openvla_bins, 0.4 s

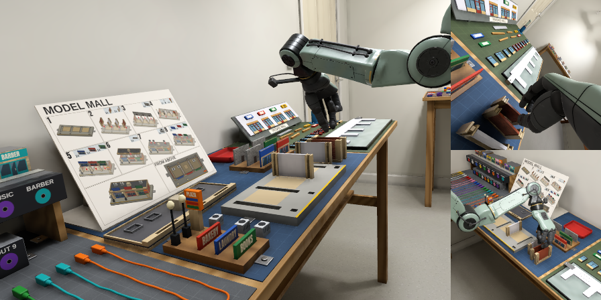R 312 -76 1030, 31 95 8, 54 -24 81, 14, tips 19 40 149, 30 73 150, 8 73 149, -13 49 80. Base. Camera 281, -10 -97 -21

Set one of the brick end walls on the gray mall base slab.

132 131 133 127 129 126 32 128 128 128 128 128 128 128 128 128 128 128 128 128 128 128
